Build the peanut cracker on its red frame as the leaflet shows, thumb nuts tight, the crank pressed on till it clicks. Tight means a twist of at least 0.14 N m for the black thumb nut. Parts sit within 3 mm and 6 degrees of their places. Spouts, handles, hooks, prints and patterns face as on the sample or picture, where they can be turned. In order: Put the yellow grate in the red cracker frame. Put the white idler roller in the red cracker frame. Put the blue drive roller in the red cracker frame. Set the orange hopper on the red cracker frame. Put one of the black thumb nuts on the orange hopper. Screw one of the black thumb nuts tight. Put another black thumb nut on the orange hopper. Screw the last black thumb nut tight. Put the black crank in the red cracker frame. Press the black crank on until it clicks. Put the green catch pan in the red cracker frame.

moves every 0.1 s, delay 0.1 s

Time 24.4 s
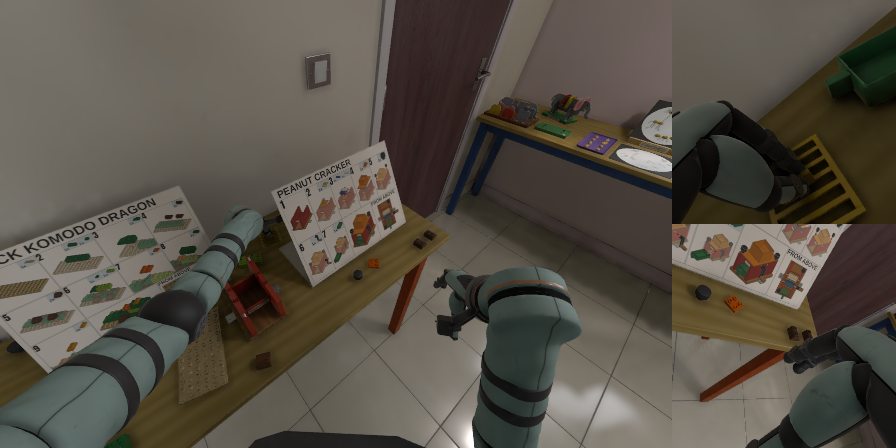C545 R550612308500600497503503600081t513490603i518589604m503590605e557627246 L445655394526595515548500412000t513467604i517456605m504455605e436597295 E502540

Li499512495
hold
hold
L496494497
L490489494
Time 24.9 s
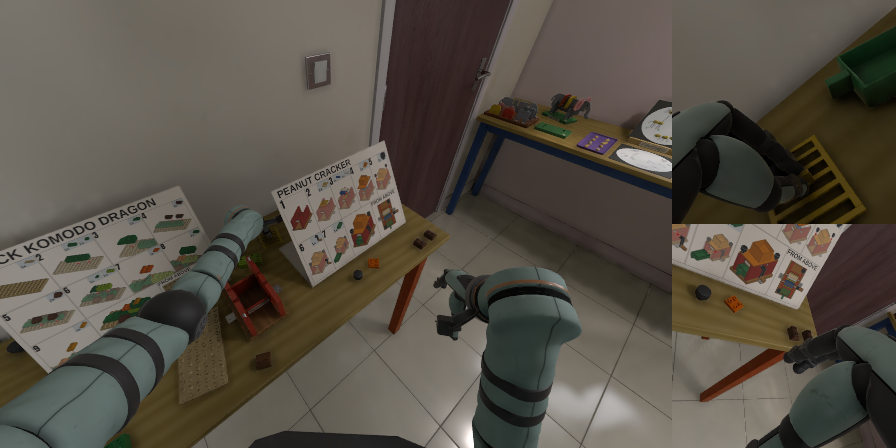C545 R550612308500600497503503600081t513490603i518589604m503590605e557627246 L445655394526595515548500412000t512467604i516456605m503455605e436597295 E502540

L480484487e480514486
L471480481500501501500e474518480
L470470479498502504500
L475460478498503506500
L486459472500502504500
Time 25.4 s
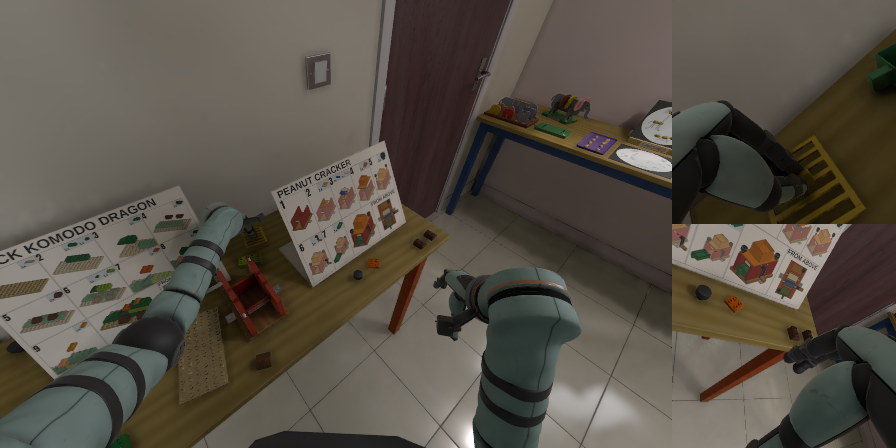C545 R550612308500600497503503600081t513490603i518589604m503590605e557627246 L433645387524596513547501412000t512467604i516456605m503455605e427605286 E502540

L497463463503499501500
L506470456504495498500
L512476451503493495500
L515482449502493493500e513523466
L517488449502492492500e503519464
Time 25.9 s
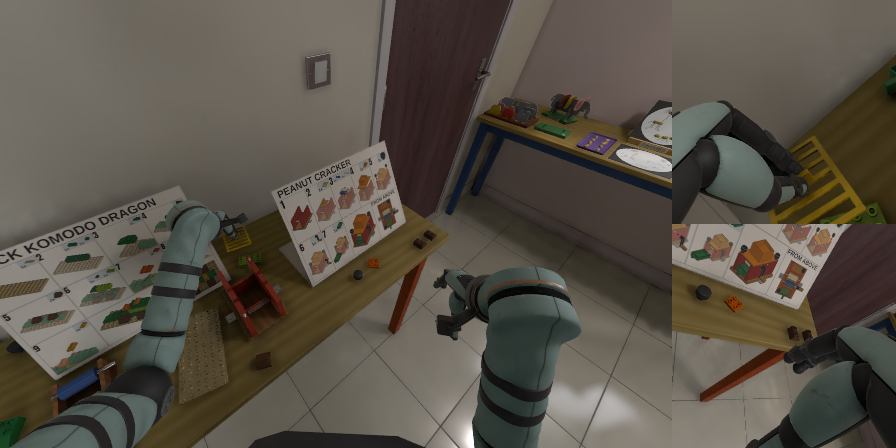C545 R550612308500600497503503600081t513490603i518589604m503590605e557627246 L432628367523596519551505414000t512467604i516456605m503455605e426617271 E502540

L518495450504492490500e493516459
L519501451505493488500e496515453
L517506457506494488500e497512452
L514510466506495489500e492507456
L510510477505497492500e492504468
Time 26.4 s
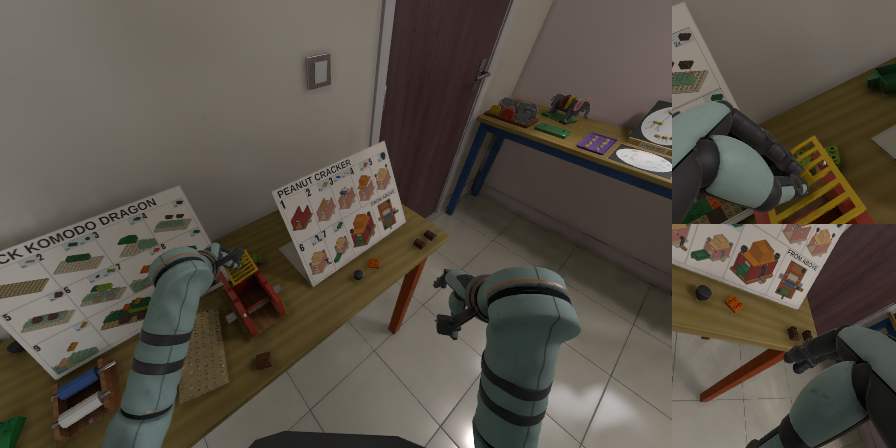C545 R550612308500600497503503600081t513490603i518589604m503590605e558627246 L441626341536588532563502422000t512467604i516456605m503455605e425626247 E502540

L506506487504498495500e497502479
L503502495t501484494
L501500498
hold
hold
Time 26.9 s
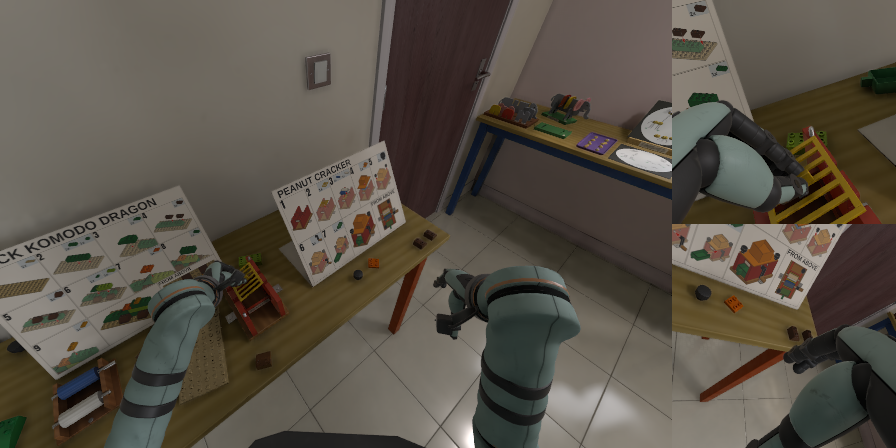C545 R550612308500600497503503600081t513490603i518589604m503590605e557627246 L444629335542582538566502425000t512467604i516456605m503455605e423627236 E502540

hold
hold
L500499500
L500500501
hold
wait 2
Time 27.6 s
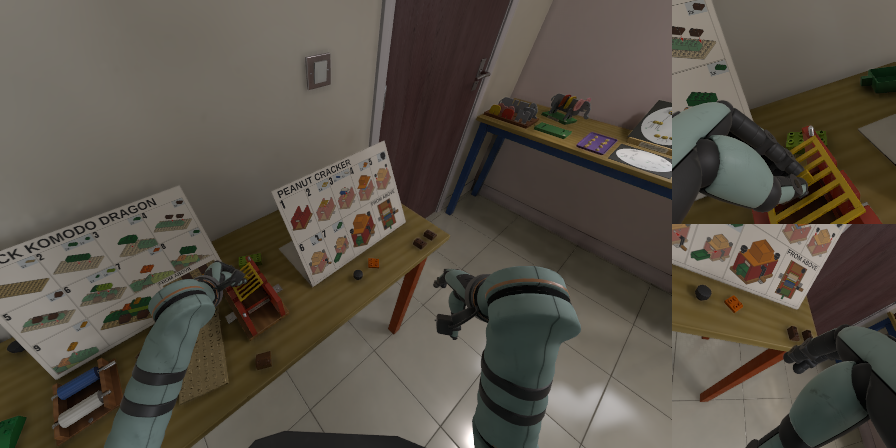C545 R550612308500600497503503600081t513490603i518589604m503590605e557627246 L444629335542582538566501425000t512467604i516456605m503455605e423627236 E502540

L501498499500499500500
L501498499499498501500
hold
L500500499
L500503499
L500505499
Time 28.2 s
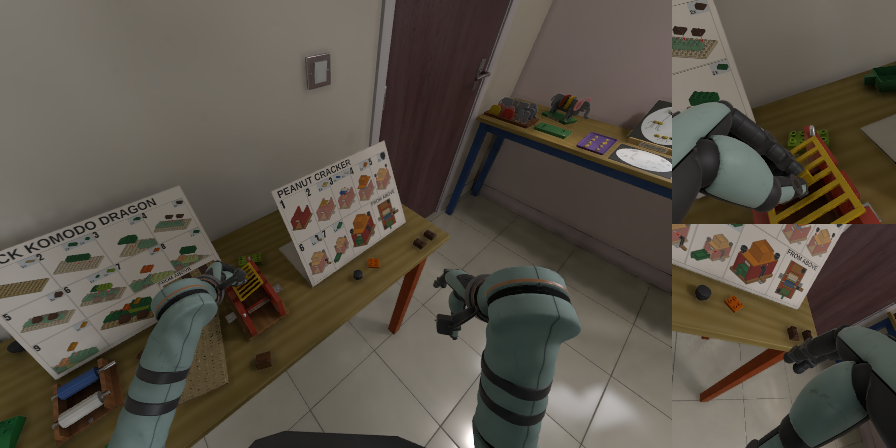C545 R550612308500600497503503600081t513490603i518589604m503590605e557627246 L444630335541583538567501426000t512467604i516456605m503455605e424627237 E502540

L500507499
L501509499
L501510499
L500510499500500501500
L501509500496500506500
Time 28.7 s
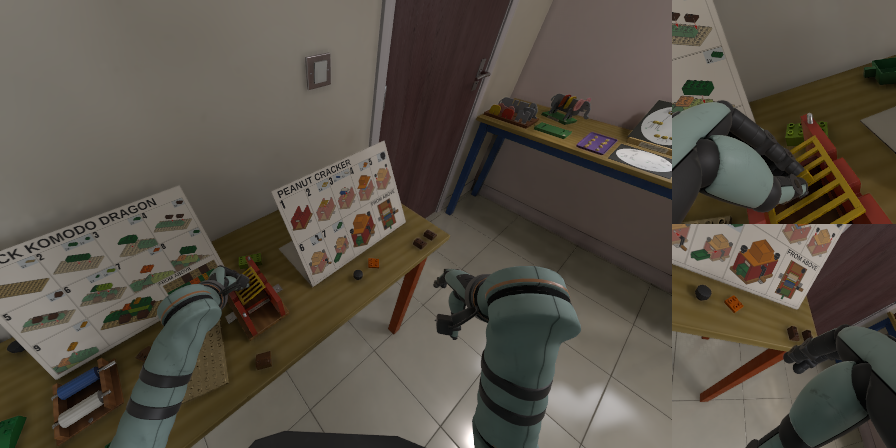C545 R550611308500600497503503600081t513490603i518589604m503590605e557627246 L444635335540583538567501426000t512467604i516456605m503455605e423627234 E502540

L503507501491500511500e507500517
L505505502488500514500e505499524
L504503503489500514500e502497525
L502503501493500508500e500498515
L501504499
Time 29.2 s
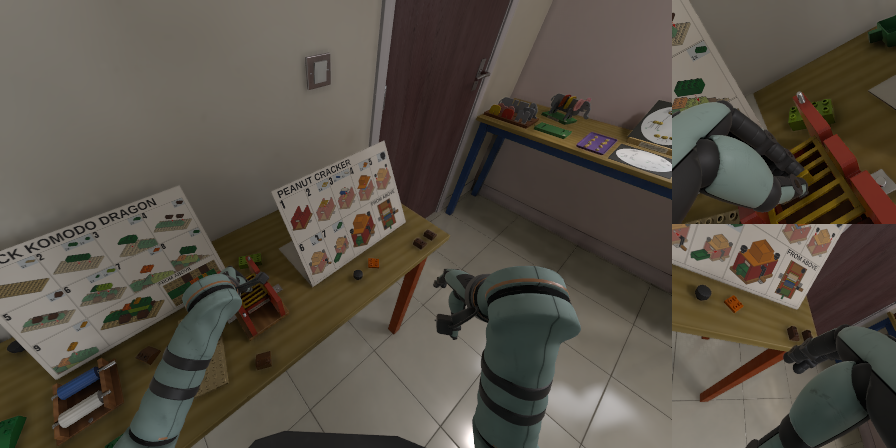C545 R550612308500600497503503600081t513490603i518589604m503590605e557627246 L445639336523594524566503425000t512467604i516456605m503455605e425627243 E502540

L500504499
L500504499
L500505499
L500505499e504501496
Le505501497
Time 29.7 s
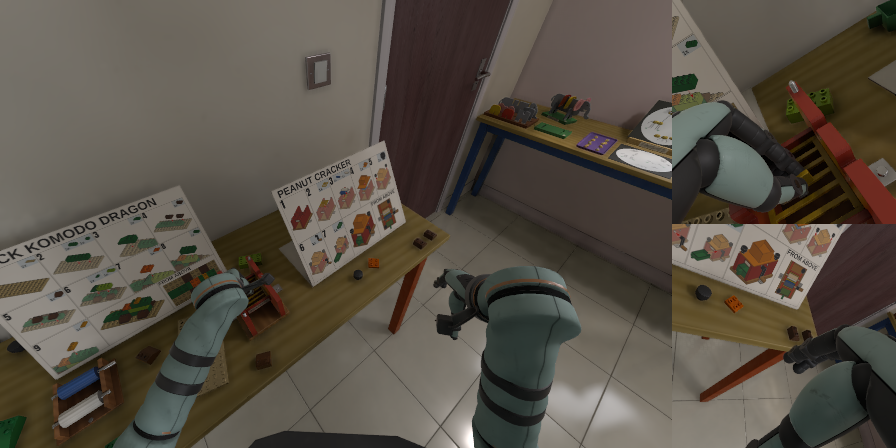C545 R550611308500600497503503600081t513490603i518589604m503590605e557627246 L445643336521595522566502425000t512467604i516456605m503455605e424627244 E502540

hold
hold
Lt501492497i500506498m500503499
Lt501500500i500501500m500501500
Lt500501500i500499500m500499500
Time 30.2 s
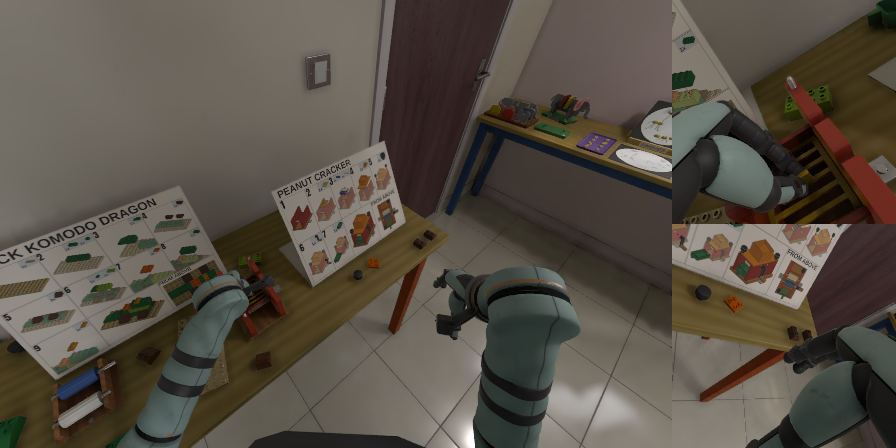C545 R550612308500600497503503600081t513490603i518589604m503590605e558627246 L445644336521595522566502425000t512468604i516456605m503455605e426627243 E502540

Lt500501500i500499500m500498500
Lt500502500i500498500m500497500
Lt500502500i500497500m500497500
Lt500505500i500493500m500495500
Li501494500
Lt501503500m500497500
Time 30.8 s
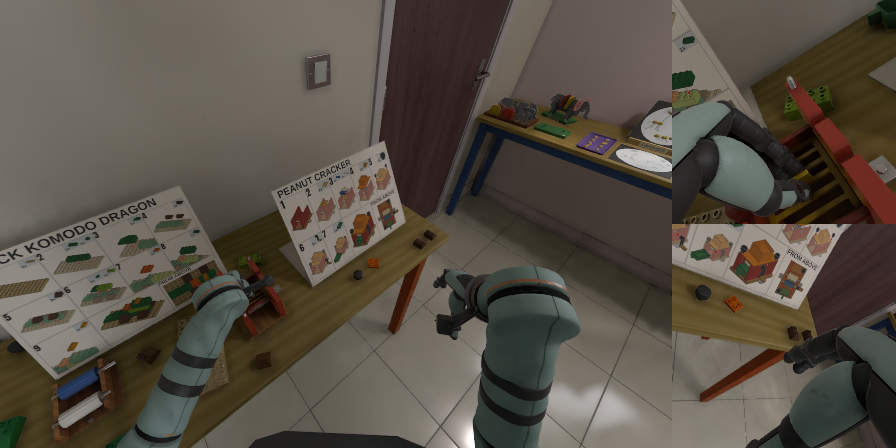C545 R550612308500600497503503600081t513490603i518589604m503590605e558627246 L445644336521595522566502425008t512472605i516451606m503451605e426627243 E502540

Lt501501500
Li501500500
Li501500500
L500496499
L499491497
L496482495
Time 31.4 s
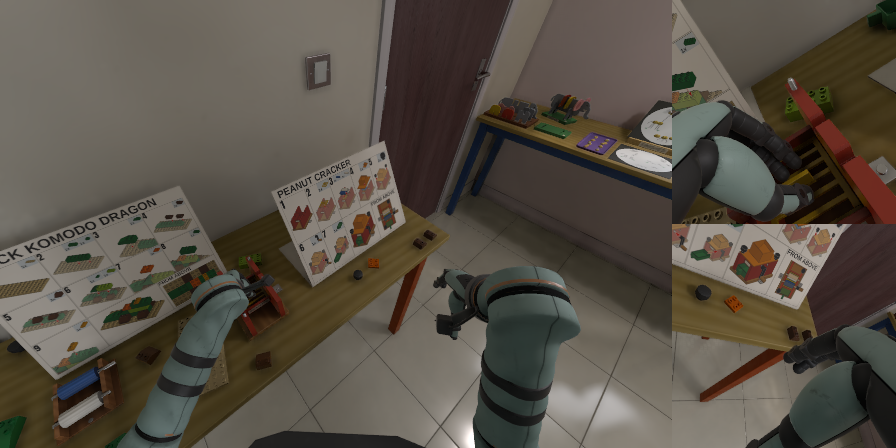C545 R550612308500600497503503600081t513490603i518589604m503590605e558627246 L445643336522595522566502425014t513474605i518448606m503448605e426627243 E502540

L494471493e496499505
L487470490501499501500t500505500i500495500m500495500e488497504
L476477487502498502500t500510500i500489500m500489500e484497494
L466488484503498504500t500510500m500489500
L459499480504497505500
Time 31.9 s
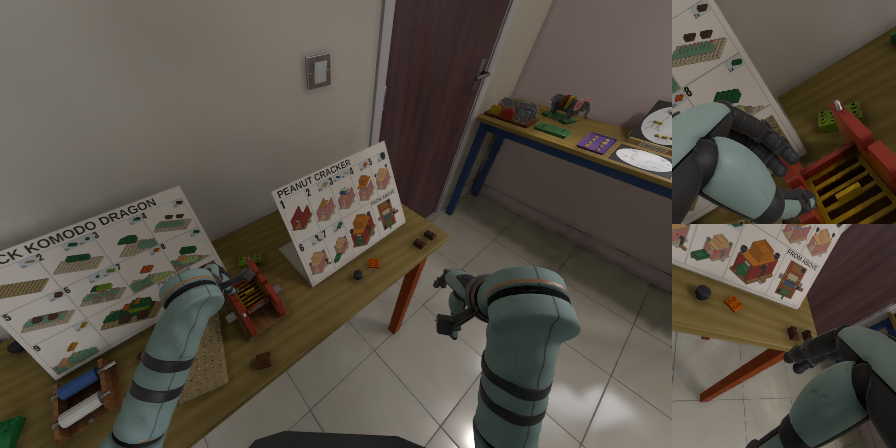C545 R550612308500600497503503600081t513490603i518589604m503590605e557627246 L437631331519595524568505427027t513480605i518441606m503441605e422626242 E502540

L457504477504496506500
L457505475504496507500e468488461
L458506473504497507500e467483458
L460506471504498507500e472480456
L462507470504498508500e477478455
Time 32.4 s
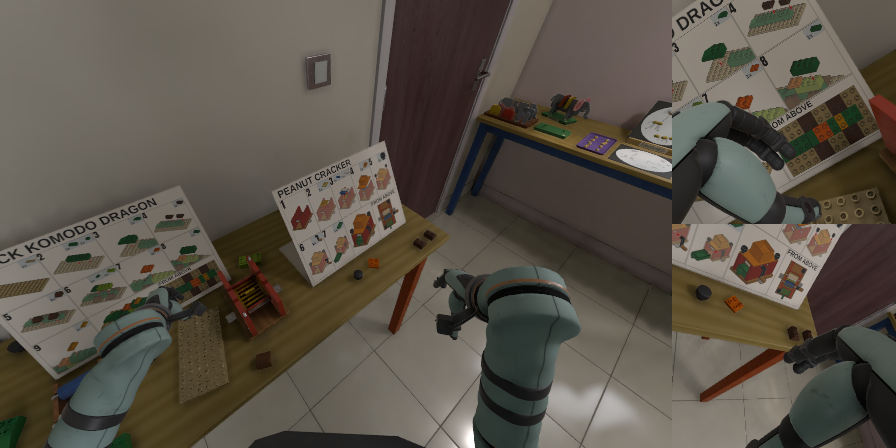C545 R550611308500600497503503600081t513490603i518589604m503590605e558627246 L411634316505594533570520432036t512485605i518437606m503436605e403618217 E502540

L463508468503498508500e481475455
L465509466502499508500e486473456
L468510464501499509500e490472458
L471510462499500509500
L474509459497501508500
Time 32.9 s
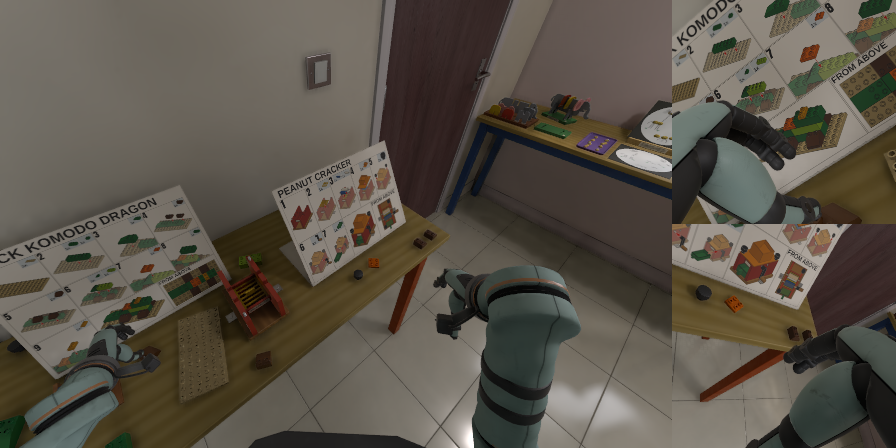C545 R550611308500600497503503600081t513490603i518589604m503590605e557627247 L393639300491593536568532434036t512485605i518437606m503436605e396606198 E502540

L477507457496501507500
L481504455495501506500e500464465
L485500456494502505500
L489496460494502503500
L493494469495501502500
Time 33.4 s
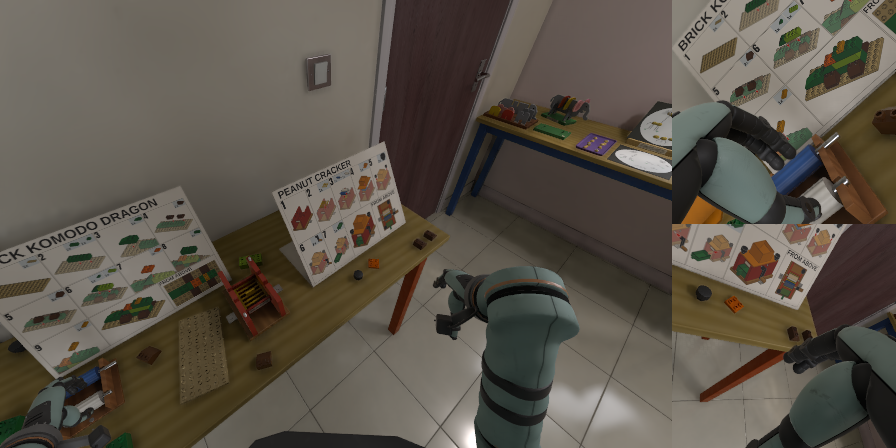C545 R550612309500600497503503600081t513490603i518589604m503590605e559627247 L382642276482594528561533428036t512485605i518437606m503436605e395588178 E502540

L496495480496500501500
L498497490
L500498497499500501500
hold
hold
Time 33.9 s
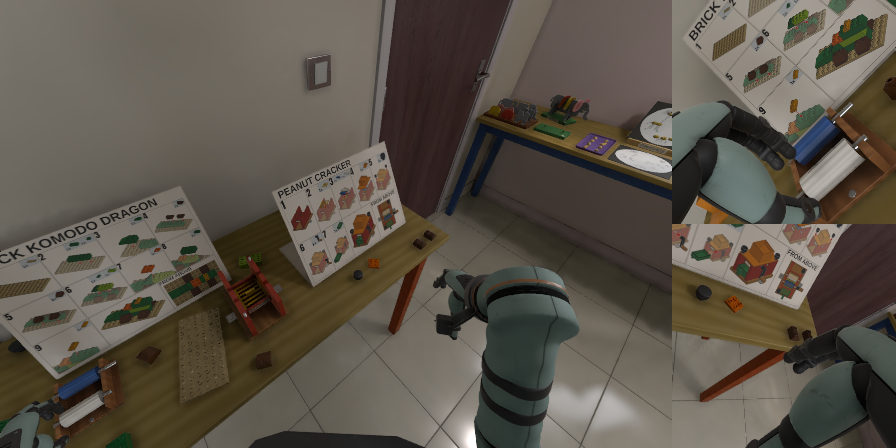C545 R550612309500600497503503600081t513490603i518589604m503590605e559627247 L380641268480595524560531426036t512485605i518437606m503436605e397579172 E502540

hold
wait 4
L500501503
L499505508
L497511514
L495515517e492517517
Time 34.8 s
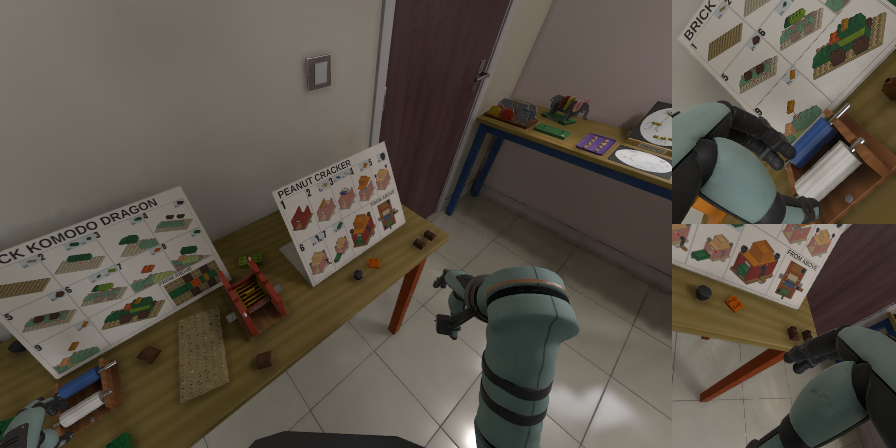C545 R550612309500600497503503600081t513490603i518589604m503590605e558627247 L379643271480595524560531427036t512485605i518437606m503436605e396581174 E502540

L495515514e493514515
L496514509
L498512505
L500509503
L500503501
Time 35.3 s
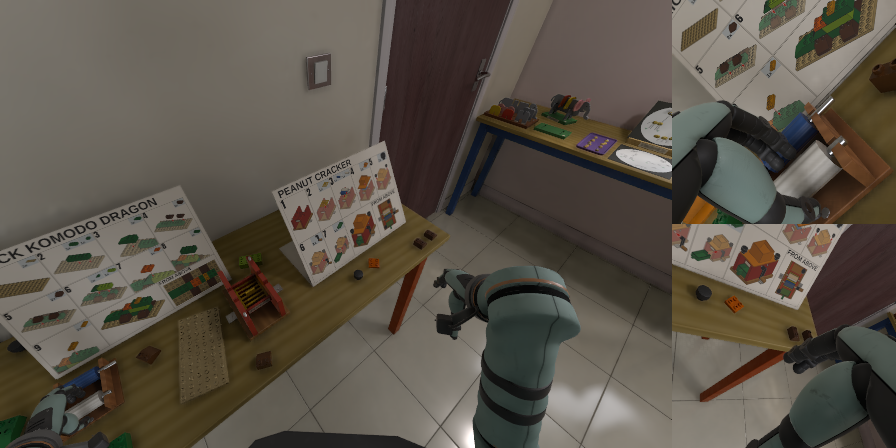C545 R550611309500600497503503600081t513490603i518589604m503590605e558627247 L377651277480595524560531427036t512485605i518437606m503436605e394588180 E502540

hold
hold
Lt500496500i500504500m500503500
Lt500494500i500506500m500505500
L501499500t500494500i500506500m500505500
Lt500494500i500506500m500505500
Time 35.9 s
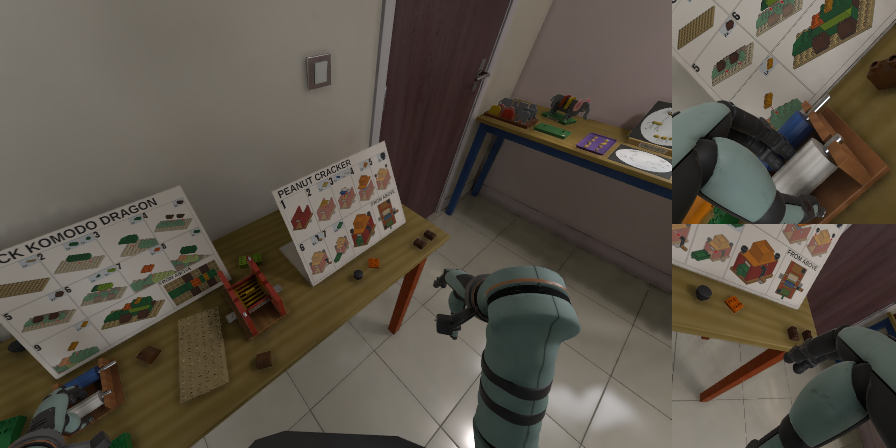C545 R550611309500600497503503600081t513490603i518589604m503590605e558627247 L377652277480595524560531427030t513482605i518440606m503438605e394589181 E502540

Lt500497500m500505500
Lt500500499i500501500m500505500
Lt501495499i500505499m500501500
Lt501487497i500509498m501502499
Lt502481495i499513496m501504498
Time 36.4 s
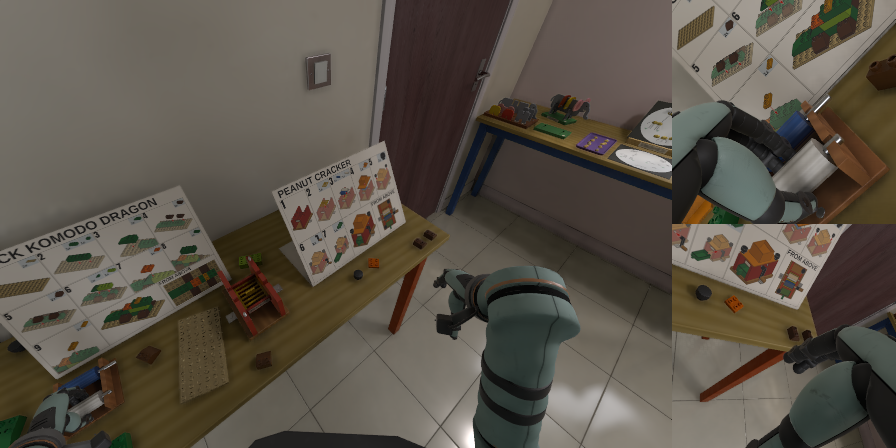C545 R550612309500600497503503600081t513490603i518589604m503590605e558627247 L377652277480595524560531427025t513480605i518443606m503443606e394589181 E502540

Lt502481494m500505497
Lt502481494i499514495m500506497
Li500514496m500506498
hold
hold
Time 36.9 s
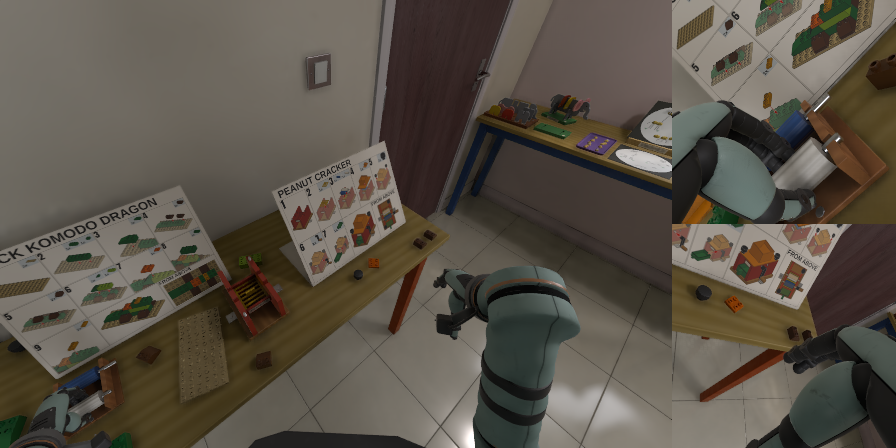C545 R550611309500600497503503600081t513490603i518589604m503590605e558627247 L377652277480595524560531427022t513478604i518444606m503443605e394589181 E502540

L501491500
L501483500
L501475501e491485497
L502469506501499500500e489487502
L508475523501497499500e491509517
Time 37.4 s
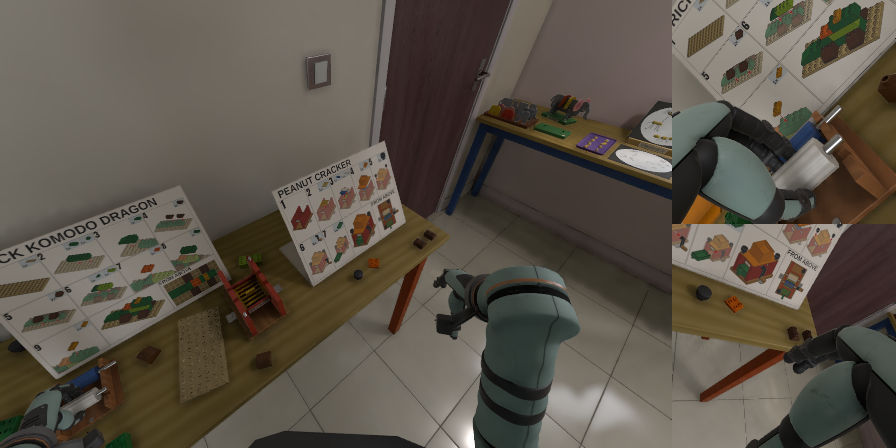C545 R550611309500600497503503600081t513490603i518589604m503590605e558627247 L377644278480595524561531427022t513478604i519444606m503443605e391584180 E502540

L515485540502495499500e495533534
L522490547502495500500e501545543
L528490547e507545547
L533489543500500501500e510540547
L536487539500502501500e512534547
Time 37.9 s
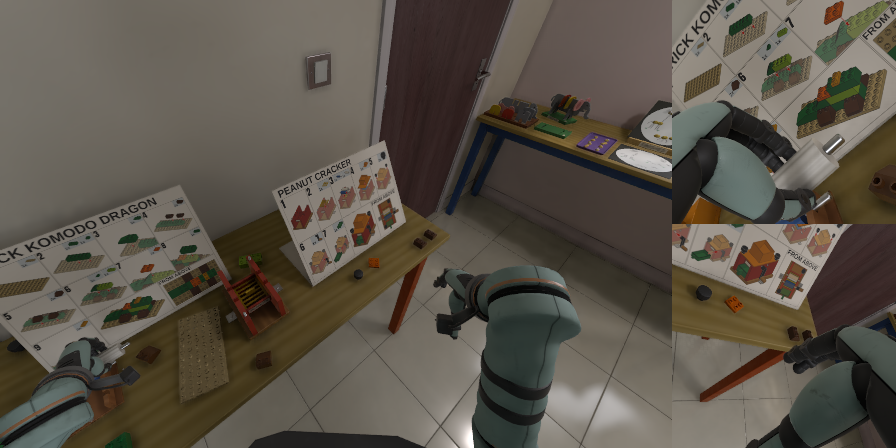C545 R550611308500600497503503600081t513490603i518589604m503590605e558627246 L386638297480595525566532432022t513478604i519444606m503443605e391601197 E502540

L538486537500504500500e514529547
L539485535499505499500e516525547
L540486534498506498500e519521548
R501499499 L541487533498506497500e523518547
L542487531498505497500e526515546
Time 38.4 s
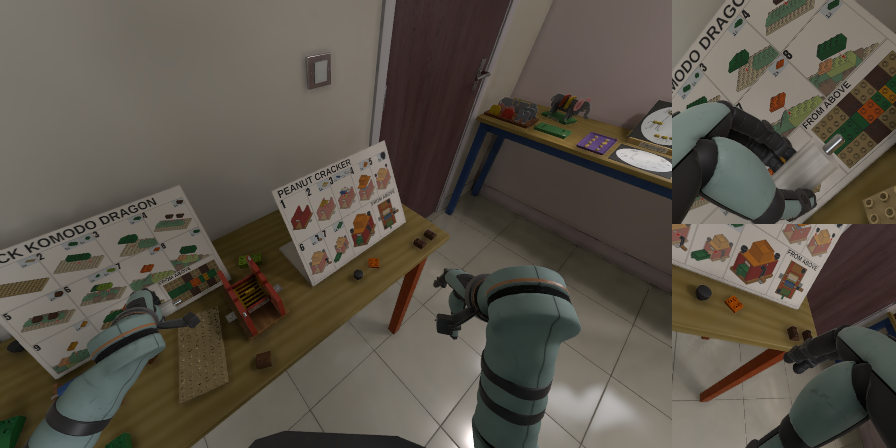C545 R550611308500600497503503600081t513490603i518589604m503590605e558627246 L408631320483596524560529426022t513478604i519444606m503443605e403619229 E502540

L543489530497505497500e529512545
L545494528497504497500e533510542
L546499526498502497500e535507537
L543505522499499497500e534505530
L537509517499497498500e530502522
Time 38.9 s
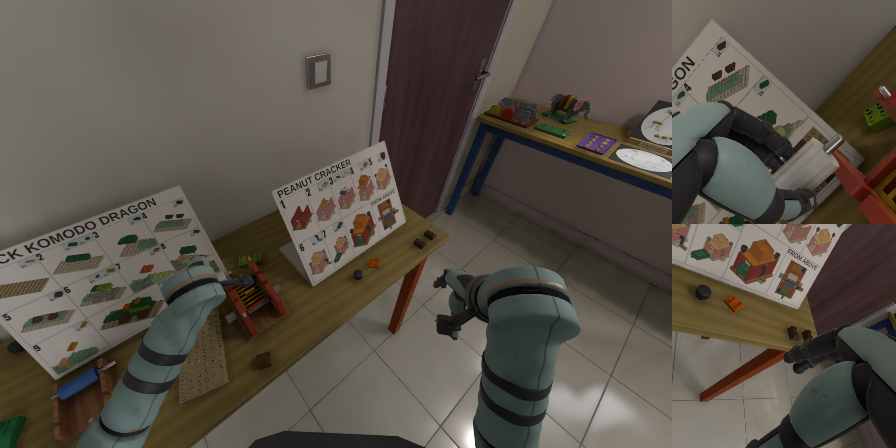C545 R550612308500600497503503600081t513490603i518589604m503590605e558627246 L430628334489597520557523421022t513478604i519444606m503443605e417624248 E502540

L527509510499497499500e522501514
L516506504500498499500
L507502501
hold
hold
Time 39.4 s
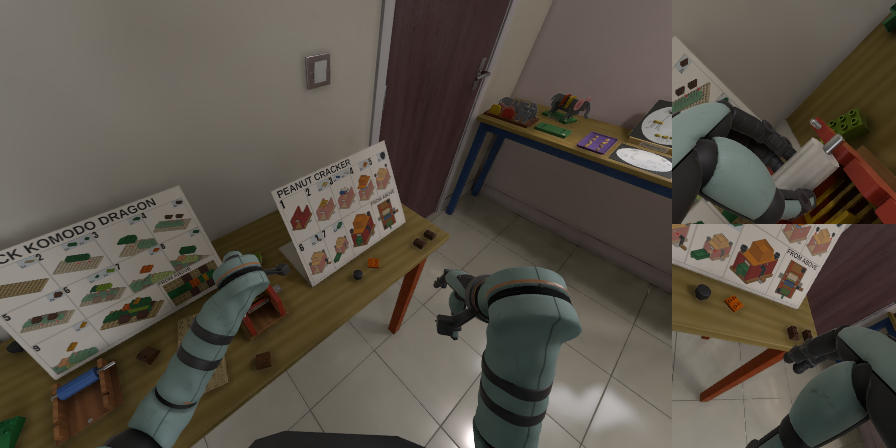C545 R550611308500600497503503600081t513490603i518589604m503590605e557627246 L443633340490598518560521423022t513478604i519444606m503443605e427625255 E502540

hold
L500499499
hold
L499499498500499500500
hold
hold
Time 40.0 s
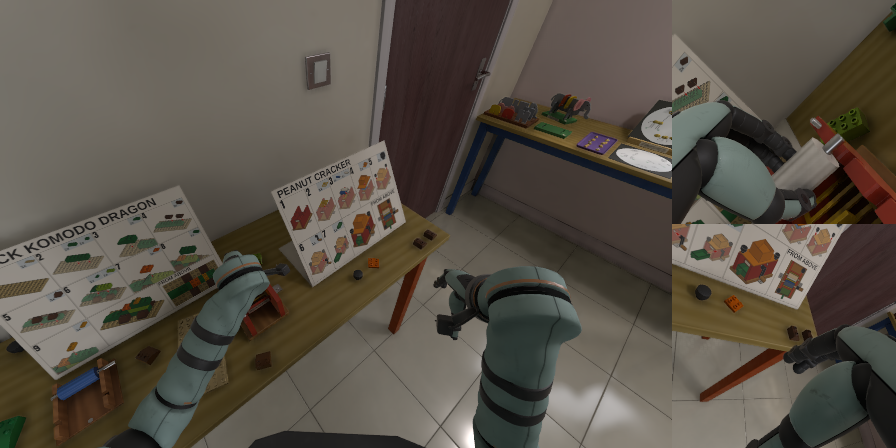C545 R550612308500600497503503600081t513490603i518589604m503590605e557627246 L443633340490598518561521423022t513478604i519444606m503443605e427625254 E502540

hold
L500499499500499501500
hold
L500500498499498501500
L499500498
L499502499
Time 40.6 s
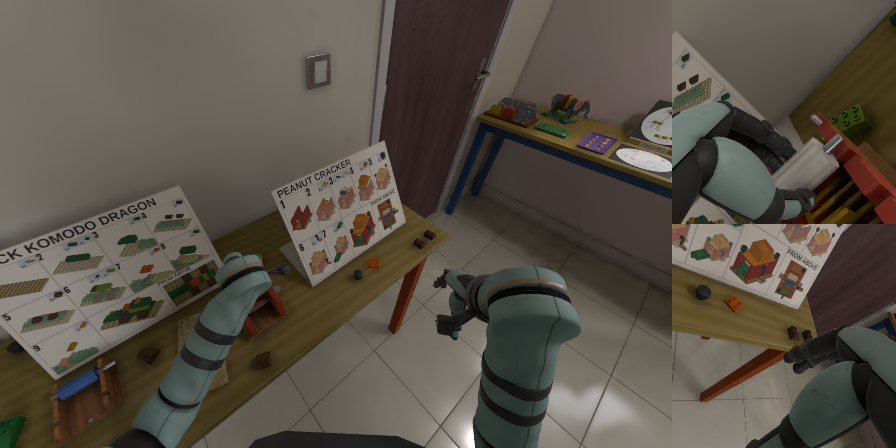C545 R550611308500600497503503600081t513490603i518589604m503590605e557627246 L443634340488598517563520425022t513478604i519444606m503443605e428625254 E502540

L500504499
L500505499
L500506499
L500507499
L501507499
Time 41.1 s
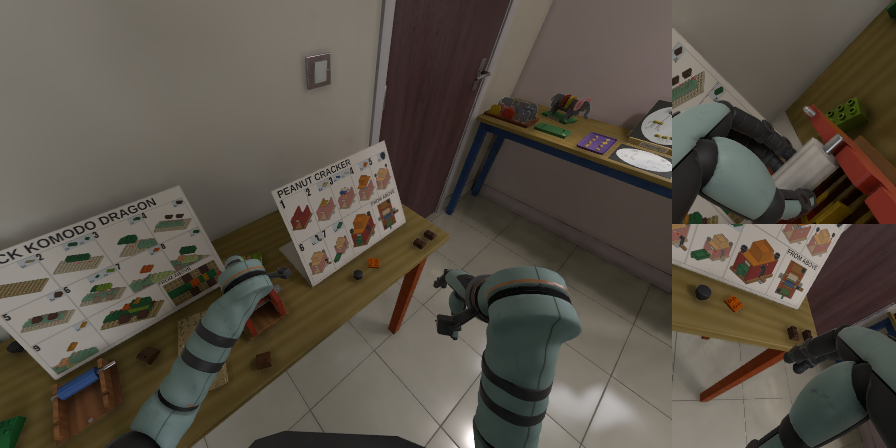C545 R550611308500600497503503600081t513490603i518589604m503590605e557627246 L442637340488598517563521425022t513478604i519444606m503443605e427625253 E502540

L500506499
L499504499
L500502499
hold
hold
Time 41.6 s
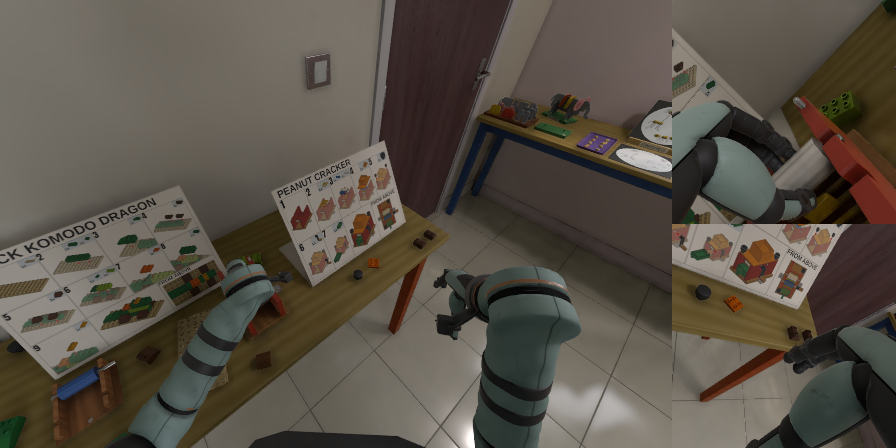C545 R550611308500600497503503600081t513490603i518589604m503590605e557627246 L442640340488598517563521425022t513478604i519444606m503443605e427625253 E502540

L500499500t502486497i499511497m500504499
Lt501495499i499504499m500501499
Lt500501500i500499500m500499500
Lt500501500i500498500
Lt500501500i500498500m500498500
Lt500502500i500498500m500497500
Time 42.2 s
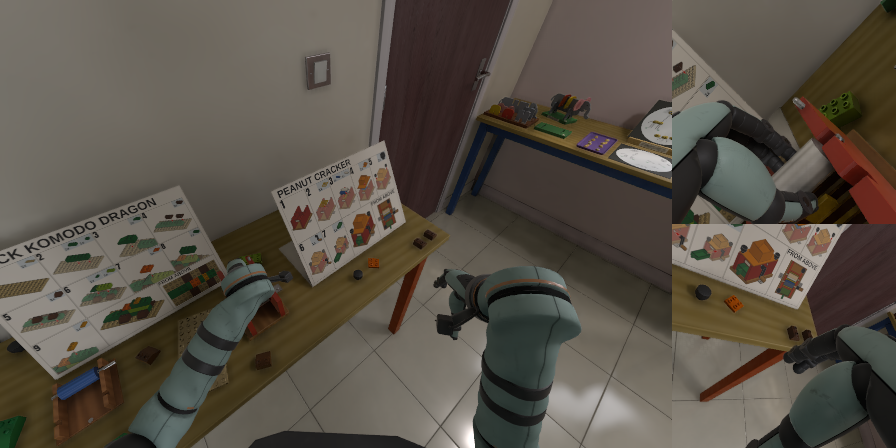C545 R550612308500600497503503600081t513490603i518589604m503590605e557627246 L442640340488598517563521425026t513481605i518442606m503442605e427625253 E502540

Lt500503500i500497500m500496500
Lt500504500m500498500
hold
hold
L500498499t501503500
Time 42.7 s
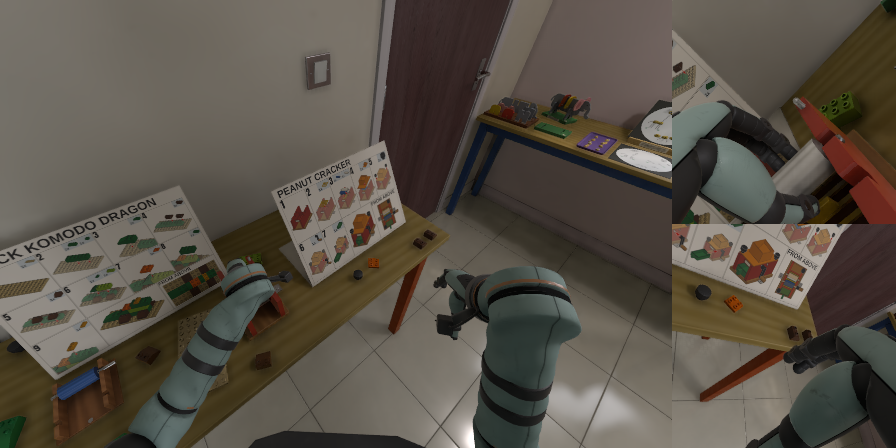C545 R550612308500600497503503600081t513490603i518589604m503590605e557627246 L442640340488598517563521425032t513483605i518439606m503439605e427625253 E502540

L501493498t501500500i500498500
L501486496t500499500i500499500
L497477491500499499500t500498500e504500500
L490472486498499499500t499501500i499498499m500497500e499500499
L476481480496500498500t500503500i499497499m500496500e490501490
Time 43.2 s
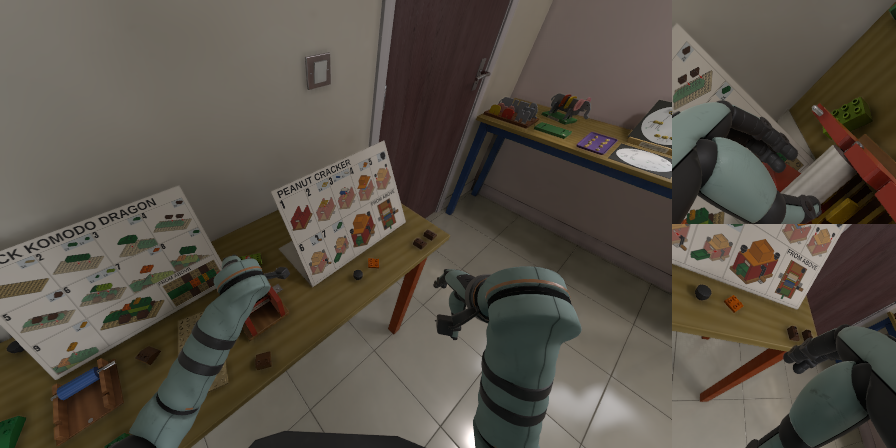C545 R550612308500600497503503600081t513490603i518589604m503590605e558627246 L440631336489598516563519425033t513484605i518438606m503438605e428625252 E502540

L463492474495501496500e483502479
L457497472494500496500t500502500i500498500e481501475
L455498471494500496500e481500475
L456498472494500496500e481498475
L457499472494500496500e482497476
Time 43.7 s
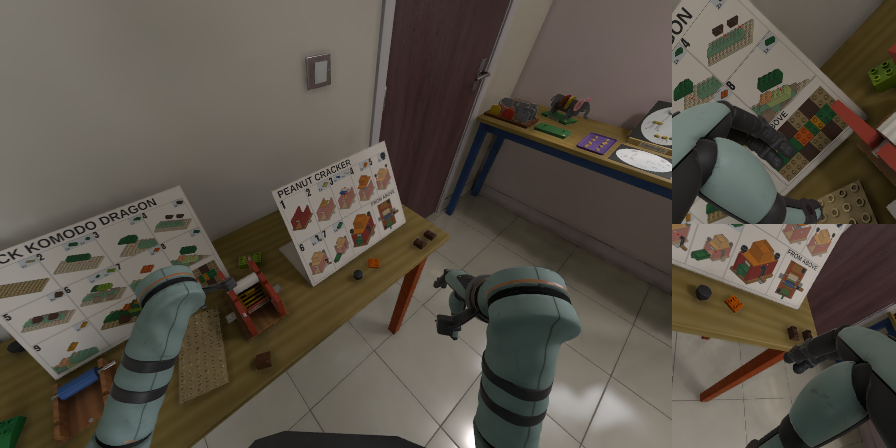C545 R550612308500600497503503600081t513490603i518589604m503590605e558627246 L421630323497600507563507423039t513486605i518435605m503435605e420626242 E502540

L457499472494500496500e482495476
L457499472494500496500e482494477
L457499472494500497500e481492477
L457501471494500497500e481491477
L458503472494500496500
